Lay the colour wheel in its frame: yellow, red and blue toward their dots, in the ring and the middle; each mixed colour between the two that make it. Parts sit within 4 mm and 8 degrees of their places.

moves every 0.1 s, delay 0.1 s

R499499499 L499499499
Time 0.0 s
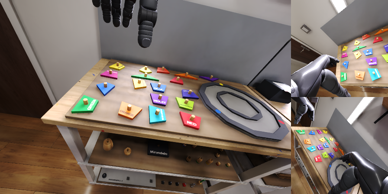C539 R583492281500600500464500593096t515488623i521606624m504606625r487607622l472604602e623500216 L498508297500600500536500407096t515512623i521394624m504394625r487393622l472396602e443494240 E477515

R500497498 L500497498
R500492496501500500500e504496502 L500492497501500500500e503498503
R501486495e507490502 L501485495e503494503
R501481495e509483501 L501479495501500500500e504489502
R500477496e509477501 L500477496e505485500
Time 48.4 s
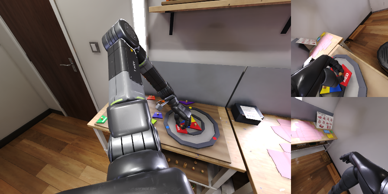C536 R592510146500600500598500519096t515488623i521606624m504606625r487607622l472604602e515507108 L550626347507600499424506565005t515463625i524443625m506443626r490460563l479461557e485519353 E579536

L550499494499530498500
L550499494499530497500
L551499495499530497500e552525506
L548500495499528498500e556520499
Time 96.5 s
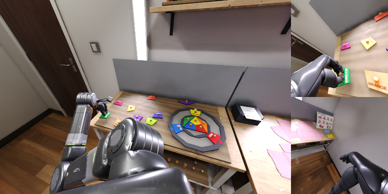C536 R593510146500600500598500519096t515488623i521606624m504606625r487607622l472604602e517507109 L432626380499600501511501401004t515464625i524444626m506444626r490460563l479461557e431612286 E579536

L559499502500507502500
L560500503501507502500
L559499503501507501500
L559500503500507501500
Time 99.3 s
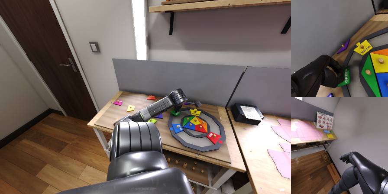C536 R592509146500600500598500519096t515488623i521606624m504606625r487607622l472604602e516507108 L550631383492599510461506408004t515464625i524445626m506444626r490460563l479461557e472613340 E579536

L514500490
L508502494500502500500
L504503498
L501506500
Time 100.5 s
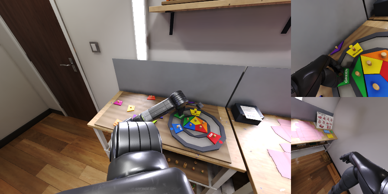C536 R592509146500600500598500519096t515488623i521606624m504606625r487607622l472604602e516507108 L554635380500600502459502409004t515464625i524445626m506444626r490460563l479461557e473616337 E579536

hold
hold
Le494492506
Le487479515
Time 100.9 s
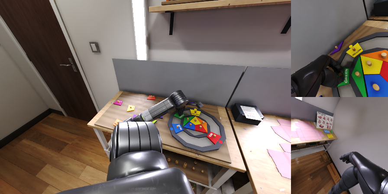C536 R592509146500600500598500519096t515488623i521606624m504606625r487607622l472604602e516507108 L554635380500600501459501409004t515464625i524445626m506444626r490460563l479461557e472615338 E579536

Le483467522
Le484462524
Le486461522
Le490461521
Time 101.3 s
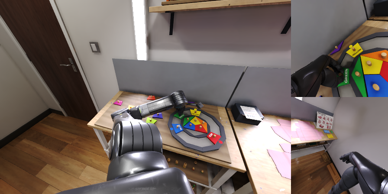C536 R592510146500600500598500519096t515488623i521606624m504606625r487607622l472604602e516507108 L554635380500600501459501409004t515464625i524445626m506444626r490460563l479461557e466601347 E579536

Le492460519
Le495461517
Le498470512
hold
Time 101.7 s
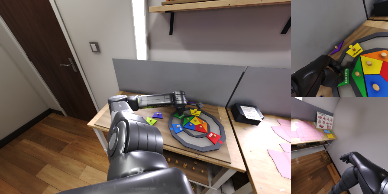C536 R592509146500600500598500519096t515488623i521606624m504606625r487607622l472604602e516507108 L554635380500600501459501409004t515464625i524445626m506444626r490460563l479461557e464586354 E579536

hold
L501501499
Lt500498500i500501500m500501500
Lt500501500i500499500m500499500
L501498499
L501492499t500502500i500498500m500498500
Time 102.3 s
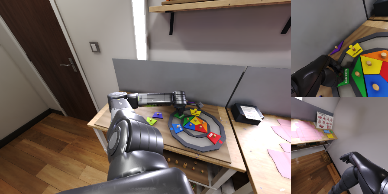C536 R592509146500600500598500519096t515488623i521606624m504606625r487607622l472604602e516507108 L554635380500600501459501409006t515464625i524444626m506443626r490460563l479461557e464585354 E579536

L500485499t500503500i500497500m500498500
L493481499500497500500t500504500i500496500m500496500
L484481499500494500500t500509500i500491500m500491500r500500501l500500501
L468487497500488500500i500491500m500491500r500500502l500500502e480513485
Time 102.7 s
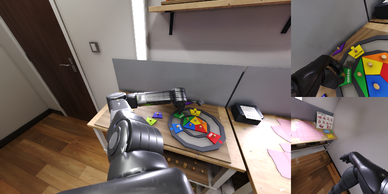C536 R592509146500600500598500519096t515488623i521606624m504606625r487607622l472604602e515507108 L550629380501600501463501407016t515469625i524439626m506438626r490460563l479461557e462587352 E579536

L455494495500483501500t500505500e473516479
L447498494500480501500m500498500r500500502l500500502e469518473
L447499494500480501500e469517471
L446500495500480500500e469513469
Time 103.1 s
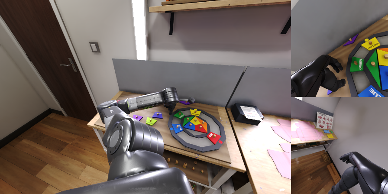C536 R592510146500600500598500519096t515488623i521606624m504606625r487607622l472604602e516508108 L531627378500600501487501401027t515474625i524432626m506432626r490460566l479461559e451594342 E579536

L447500495500480501500
L446500495499480501500
L447500494499480501500
L447500494500480500500e474506464
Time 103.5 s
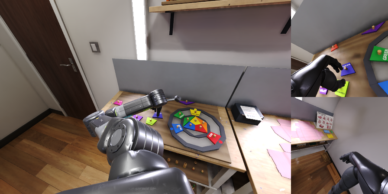C536 R593510146500600500598500519096t515488623i521606624m504606625r487607622l472604602e516507109 L509627376500600500514500401027t515474625i524432626m506432626r490460566l479461560e439599329 E579536

L447500494500480500500e476503464
L447500495500480501500e478502464
L447500495500481501500e481502463
L447499495500481501500e483501464
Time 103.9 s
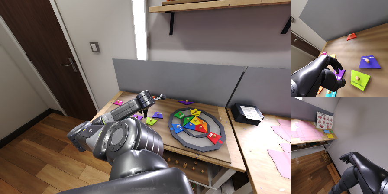C536 R593510146500600500598500519096t515488623i521606624m504606625r487607622l472604602e516507109 L487628374500600501541500409027t515474625i524432626m506432626r490460566l479461560e431600315 E579536

L447499494499480500500e485500465
L447499494499480500500e487499466
L447501495500480501500e489498468
L450506495500482501500e492500469
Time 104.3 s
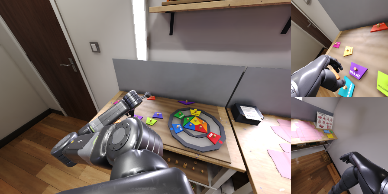C536 R593510146500600500598500519096t515488623i521606624m504606625r487607622l472604602e516507109 L466628371500600500564500423027t515474625i524432626m506432626r490460566l479461560e425600301 E579536

L456511496500484501500e494501472
L468513497500488500500
L480512498500492500500
L491508499500496500500
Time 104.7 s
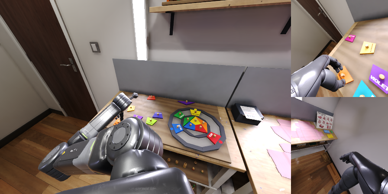C536 R593510146500600500598500519096t515488623i521606624m504606625r487607622l472604602e516507109 L451632370501600500577499436027t515474625i524432626m506432626r490460566l479461560e424601293 E579536

hold
hold
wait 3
L501498501
hold
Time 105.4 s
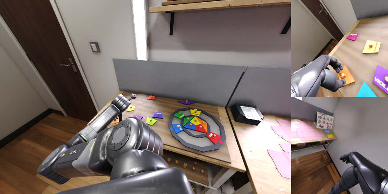C536 R593510146500600500598500519096t515488623i521606624m504606625r487607622l472604602e516507109 L451633370500600500577500437027t515474625i524432626m506432626r490460566l479461560e424601292 E579536

hold
hold
L500506501t500493500i500507500m500506500
L500512501
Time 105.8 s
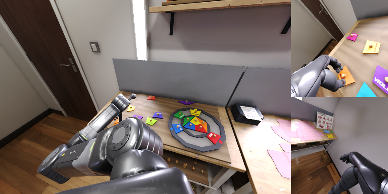C536 R593510146500600500598500519096t515488623i521606624m504606625r487607622l472604602e516507109 L450633370500600500577500437024t515473625i524433626m506433626r490460566l479461560e424601292 E579536

L500513500t500493499i500507499m500506499
L501508500t500494499i500507499m500506499
Lt500495500i500506500m500505500
L501501501i500505500m500504500
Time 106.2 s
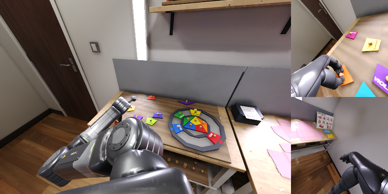C536 R593510146500600500598500519096t515488623i521606624m504606625r487607622l472604602e516507109 L450637370500600500577500437007t515465624i524443625m506442625r490460566l479461560e425602291 E579536

Lt500496500i500505500m500505500
L501500500t500499500i500501500m500501500
Lt501496498i499501499m500501499r500500499l500500499
L501499500r500500498l500500498
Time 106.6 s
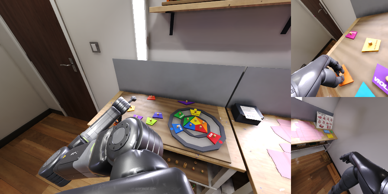C536 R593510146500600500598500519096t515488623i521606624m504606625r487607622l472604602e516507109 L450637370500600500577500437005t515464625i524445626m506443626r490460566l478461559e425603291 E579536

L501493500t501497499
L502486500r500500498l501500498
L507478500
L514474500500502500500e497491514
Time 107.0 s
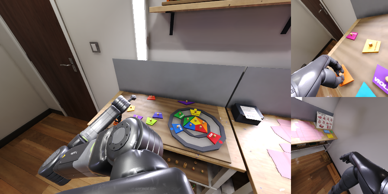C536 R593510146500600500598500519096t515488623i521606624m504606625r487607622l472604602e516507109 L451633370500600500577500437005t515464624i524444625m506443625r491460563l479461557e425602292 E579536

L526477500500504500500
L538484499501506500500
L549491499501508500500
L555496498501509499500e514506532
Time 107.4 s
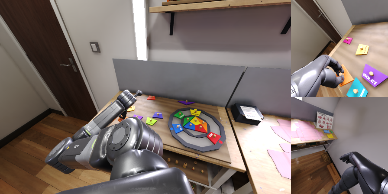C536 R593510146500600500598500519096t515488623i521606624m504606625r487607622l472604602e516507109 L465626370500600501572501431005t515464624i524444625m506443625r491460563l479461557e427601302 E579536

L558499498501510499500e515500538
L559500498501509499500t499497500r499499499e511487545
L558500498500509499500e511474552
L557500497500509499500e516468555
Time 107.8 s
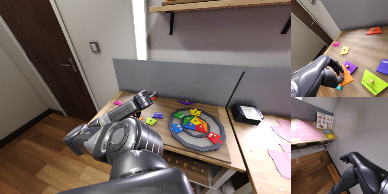C536 R593510146500600500598500519096t515488623i521606624m504606625r487607622l472604602e516507109 L488626369502600503563501422005t515464625i524444625m506443625r490459562l479461557e432597320 E579536

L558500497500510499500e524471554
L559499497501510498500e532476551
L558499498501509498500e538482546
L559499497500509498500e544486542
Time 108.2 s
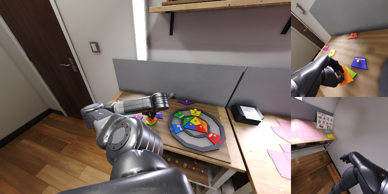C536 R593510146500600500598500519096t515488623i521606624m504606625r487607622l472604602e516507108 L511626367504600504552501415005t514463625i524444625m506443625r490459562l479461557e445587342 E579536

L558499497500510499500e547484538
L558499497500510499500e549476536
L558499497500510498500
L559498497500509498500
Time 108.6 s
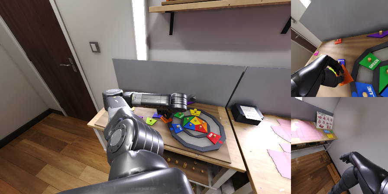C536 R592510146500600500598500519096t515488623i521606624m504606625r487607622l472604602e516507108 L534626366505600503540501408005t514463625i524444625m506443625r490459562l479461557e465577357 E579536

L558498497501509498500
L558498498501509498500
L558499498500510498500e566435507
L559499497500510499500e566447498
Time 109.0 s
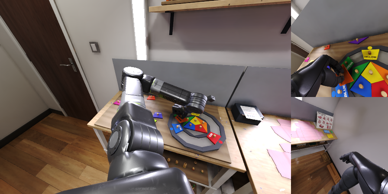C536 R592509146500600500598500519096t515488623i521606624m504606625r487607622l472604602e515507108 L556626365508600504529501404005t514463625i524444625m506443625r490459562l479461557e490553364 E579536

L559499496500510499500
L560499496500510498500
L559499497500510498500
L557500497500510498500e551482481
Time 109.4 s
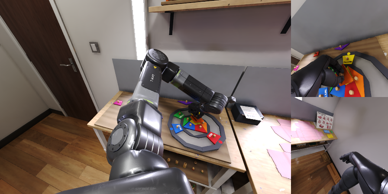C536 R592510146500600500598500519096t515488623i521606624m504606625r487607622l472604602e515508108 L580626364510600503516501401005t514463625i524444625m506443625r490459562l479461557e514540359 E579536

L552501498500509498500
L544504498501507498500
L530510499500505499500e528500487
L516514499500503499500e522498488
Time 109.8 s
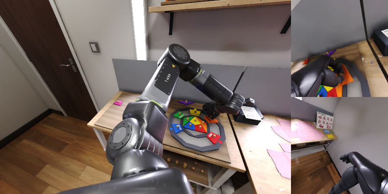C536 R592510146500600500598500519096t515488623i521606624m504606625r487607622l472604602e515508108 L597628363511599502506501400005t514463625i524444625m506443625r490459562l479461557e529538352 E579536

L505511501
L501504500
hold
hold
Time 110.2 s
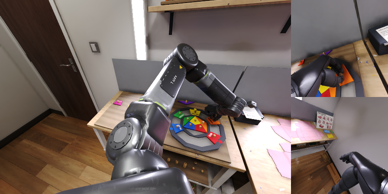C536 R592509146500600500598500519096t515488623i521606624m504606625r487607622l472604602e515507108 L599631363512599502505501400005t514463625i524444625m506443625r490459562l479461557e532537351 E579536

hold
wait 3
L499500500
hold
Lt501497499m500501500
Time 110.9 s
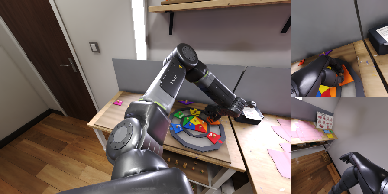C536 R592509146500600500598500519096t515488623i521606624m504606625r487607622l472604602e515507108 L599631363512599502505501400005t514463625i524444625m506443625r490459562l479461557e532537351 E579536

L500499500
hold
L500500500498501501500
L501502501495502502500
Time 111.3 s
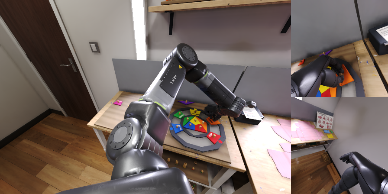C536 R592510146500600500598500519096t515488623i521606624m504606625r487607622l472604602e515507108 L599631363512599501504500400005t515463625i524444625m506442626r490459562l479461557e532537351 E579536

L501504501494502501500
L500507501
L499506500499500500500
L497503499
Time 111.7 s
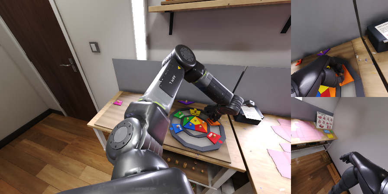C536 R592509146500600500598500519096t515488623i521606624m504606625r487607622l472604602e515507108 L599633363511599495502495400005t515463625i524444625m506442626r490459562l479461557e531538352 E579536

L498502499500500504500
L501503501499500510500
L504504501498500512500
hold
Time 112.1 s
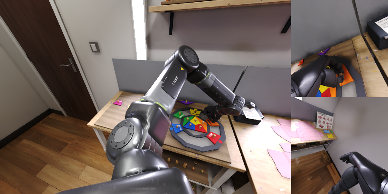C536 R592509146500600500598500519096t515488623i521606624m504606625r487607622l472604602e515507108 L599635363500600494503494400005t515463625i524444625m506443626r490459562l479461557e536539349 E579536

hold
hold
hold
hold
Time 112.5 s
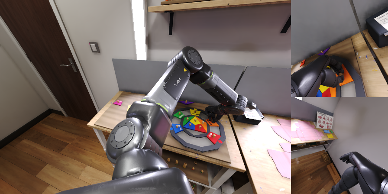C536 R592509146500600500598500519096t515488623i521606624m504606625r487607622l472604602e515507108 L599635363498600494503494400005t515463625i524444625m506443626r490459562l479461557e536539349 E579536

L500500500t500498499i500501500
L500501500t500499500m500501500
Lt500501500i500499500m500499500
L500498500t500501500m500498500
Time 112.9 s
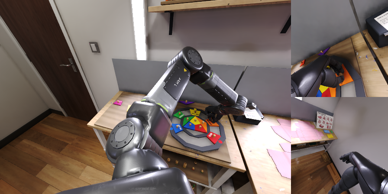C536 R592510146500600500598500519096t515488623i521606624m504606625r487607622l472604602e515507108 L599635363499600494503494400006t515464625i524444626m506443626r490459562l479461557e536539349 E579536

L500491500t500502500i500497500m500497500
L499483501t500503500i500497500m500497500
L497480506501500500500t500506500i500494500m500495500r500500501
L493482514502500500500t500509500i500491500m500492500r500500502l500500502
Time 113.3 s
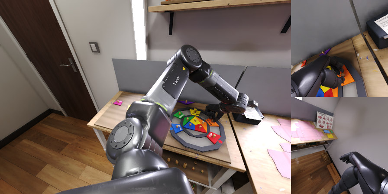C536 R592510146500600500598500519096t515488623i521606624m504606625r487607622l472604602e515507108 L598630364499600494503494400013t515467625i524440625m506439626r490459562l479461557e534537350 E579536

L487488528504499499500m500494500
L481494540505499498500r500500502
L478498547506499498500t500501500l500500501
L478499548507500498500r500500501
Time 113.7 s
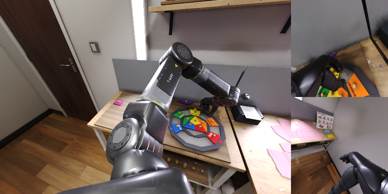C536 R592510146500600500598500519096t515488623i521606624m504606625r487607622l472604602e515507108 L592627378501600500504500400027t515474625i524432626m506433626r490459565l479461559e526537354 E579536

L478499547507500498500
L478499546507500498500r500500501
L478499546507499498500
L479501546507499498500
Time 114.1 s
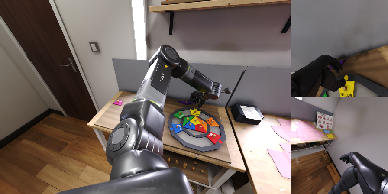C536 R592509146500600500598500519096t515488623i521606624m504606625r487607622l472604602e515507108 L583627397503600509504509401027t515474625i524432626m506433626r490459566l478461559e516539358 E579536

L480505544506500498500
L482510539505500498500
L486513529504500498500
L492512518503500499500
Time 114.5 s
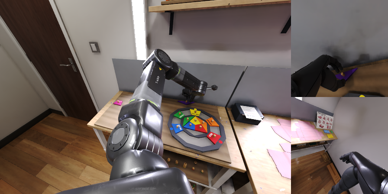C536 R592509146500600500598500519096t515488623i521606624m504606625r487607622l472604602e515507108 L576631413506599516505516401027t515474625i524432626m506433626r490459566l478461559e512544360 E579536

L497507508
hold
hold
hold
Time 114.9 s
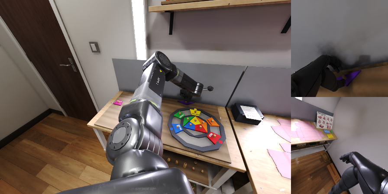C536 R592509146500600500598500519096t515488623i521606624m504606625r487607622l472604602e515507108 L575633416506598517505517402027t515474625i524432626m506433626r490459566l478461559e512545361 E579536

hold
hold
hold
L501499499
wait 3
L501506499t500493500i500506500m500506500
L501512499
L501512500t500493500i500506500m500506500
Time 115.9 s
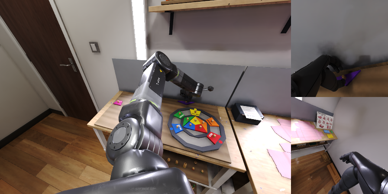C536 R592509146500600500598500519096t515488623i521606624m504606625r487607622l472604602e515507108 L575634415506598517505517402020t515471625i524435626m506436626r490459566l478461559e514546360 E579536

L501507500501499500500t500494500i500506500m500506500
Lt500494500i500506500m500506500
L500500499t500494500i500506500m500506500
Lt500498499i500506499m500501499
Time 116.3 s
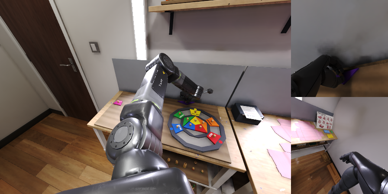C536 R592509146500600500598500519096t515488623i521606624m504606625r487607622l472604602e515507108 L575637415506598518506518402007t515464625i524443626m506442626r490459566l478461559e515546360 E579536

Lt500499499i500506500
L500500500t500493498i499501499m500504498r500500499
L500499500r500500498l501500499
L500493500t501493499l501500498
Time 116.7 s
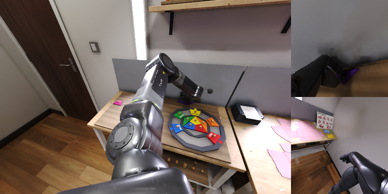C536 R592509146500600500598500519096t515488623i521606624m504606625r487607622l472604602e515507108 L575637415506598518506518402004t515463625i524446626m506442626r490459565l478461559e515547360 E579536

L500486498r500500498
L500478493500501500500
L499473487
L497476474499502500500
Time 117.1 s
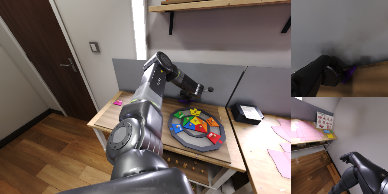C536 R592509146500600500598500519096t515488623i521606624m504606625r487607622l472604602e515507108 L575631414506598518505518402004t516462625i524444625m506442626r490459563l479461557e510543361 E579536

L495483462499503500500
L494492451498504501500t499495499r500500499l500499499
L493497445498504501500
L493499441498504501500
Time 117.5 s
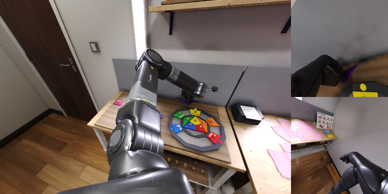C536 R592509146500600500598500519096t515488623i521606624m504606625r487607622l472604602e515507108 L573625398507598516501516401004t516462625i524444625m506443626r490459563l479460557e501542362 E579536

L493500441499504501500
L493500441498504501500
L493500442498504501500
L493500441498504501500
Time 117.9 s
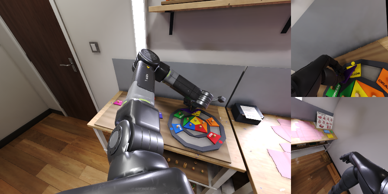C536 R592509146500600500598500519096t515488623i521606624m504606625r487607622l472604602e515507108 L570625375507599514495514401004t516462626i524444625m506443626r490459562l479460556e501541362 E579536

L493501441498505501500
L493503447498504501500
L494506454498503502500
L497512469499502501500
